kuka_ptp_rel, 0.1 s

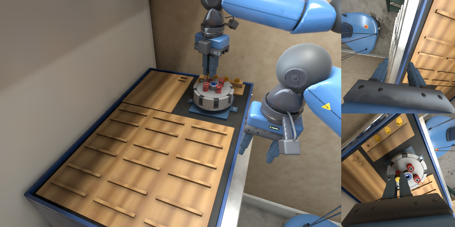R joints -18 46 57 0 -103 -63, 655 -27 122, 0 0 -100, -99 16 0, 13. L joints -4 -2 123 0 -113 -71, 426 189 82, 14 -1 -99, 96 25 13, 52. Torso joints 832. Base. Camera 384 557 476, 47 -61 -64, -82 -57 -6

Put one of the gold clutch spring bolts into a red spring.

R: PTP_REL {A1 -0.01, A2 -0.03, A3 0.06, A4 -0.02, A5 0.01, A6 12.01}
R: GRIP(6.9)
